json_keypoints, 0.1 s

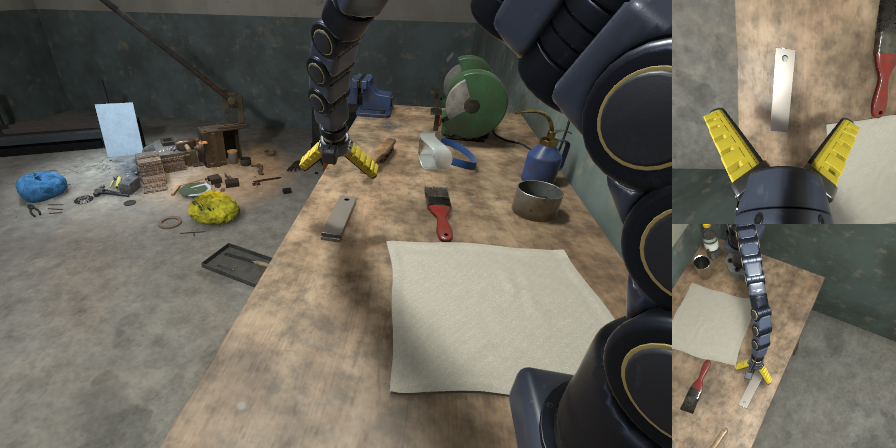R 283 -505 1000, -2 -44 -90, -100 3 0, 88. Camera 152 153 1293, 17 -84 -52, -98 -21 1
{"arm": {"points": [284.6, -453.3, 1107.7, 336.8, -507.3, 999.6, 228.7, -503.7, 999.8]}}

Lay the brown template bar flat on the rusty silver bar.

{"done": true}
